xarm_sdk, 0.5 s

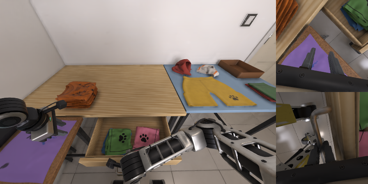R 185 17 716, 3 0 -100, 100 1 3, 14. L 322 338 862, 27 0 -96, -82 -52 -23, 36. Base. Head 0 42. Camera 124 0 1263, 74 0 -67, 0 -100 0
right.set_servo_cartesian([184.9, 16.6, 715.8, 178.2, -0.1, 90.8])
right.set_gripper_position(107)
left.set_servo_cartesian([322.0, 338.3, 861.8, -166.7, -7.8, -59.5])
left.set_gripper_position(281)
base.move(0.0, 0.0, 0.0)
head.move(-0.1, 42.0)

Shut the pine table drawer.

right.set_servo_cartesian([185.0, 16.5, 715.8, 178.2, -0.2, 90.7])
right.set_gripper_position(45)
left.set_servo_cartesian([322.1, 338.3, 862.0, -166.7, -7.8, -59.5])
base.move(-0.1, 0.0, 0.0)
head.move(-0.2, 42.0)
